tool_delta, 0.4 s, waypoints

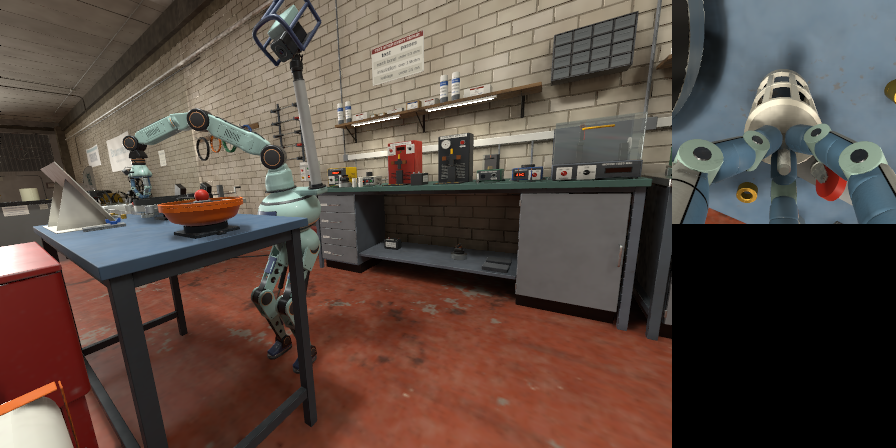R -967 38 1365, -1 100 0, -84 0 55, 5, tips 0 -10 147, 9 5 148, -9 5 148. Base. Camera 1008, -1 18 98, 100 7 0

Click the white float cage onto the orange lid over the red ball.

R501500464500500497495t500511493i486492489m515491489 B500500500
